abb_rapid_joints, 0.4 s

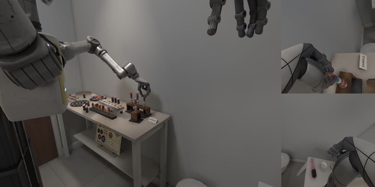R joints 25 126 -5 120 111 -59 34, 499 -453 1339, 0 0 -100, 100 0 0, 104, tips 9 -10 133, 25 112 135, 7 113 135, -11 113 131. L joints 86 75 -115 113 42 -24 66, 645 300 970, -1 1 -100, -91 41 2, 9, tips 17 -39 133, 26 -64 135, 7 -64 135, -11 -46 60. Torso joints 783. Base. Camera 169 -697 1298, 39 88 -27, 91 -42 -2
T_ROB_R: MoveAbsJ [25.3,125.8,-5.4,119.9,111.2,-58.7,33.5], vmax, fine, tool0;
T_ROB_R: g_MoveTo 103.7;
T_ROB_R: Set_thumb [8.8,-10.0,133.1];
T_ROB_R: Set_index [24.9,112.3,134.9];
T_ROB_R: Set_middle [6.5,112.7,135.3];
T_ROB_R: Set_ring [-11.4,113.1,131.3];
T_ROB_L: MoveAbsJ [86.1,74.7,-115.5,113.0,42.4,-24.2,65.5], vmax, fine, tool0;
T_ROB_L: g_MoveTo 8.7;
T_ROB_L: Set_thumb [16.8,-39.4,133.5];
T_ROB_L: Set_index [25.5,-64.2,134.8];
T_ROB_L: Set_middle [6.5,-64.3,134.9];
T_ROB_L: Set_ring [-10.9,-46.2,60.3];
Set_torso [783.4];
Set_base [0.0,0.0,0.0];

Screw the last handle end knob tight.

T_ROB_R: MoveAbsJ [25.6,125.8,-5.8,120.1,111.1,-58.6,33.6], vmax, fine, tool0;
T_ROB_R: Set_thumb [8.8,-9.9,133.1];
T_ROB_L: MoveAbsJ [89.4,74.5,-120.1,111.1,48.0,-15.6,55.1], vmax, fine, tool0;
T_ROB_L: g_MoveTo 0.0;
T_ROB_L: Set_thumb [14.7,-45.3,131.7];
T_ROB_L: Set_index [24.5,-61.7,133.8];
T_ROB_L: Set_middle [6.5,-60.3,133.0];
T_ROB_L: Set_ring [-10.9,-46.0,60.3];
Set_base [0.0,0.1,0.0];
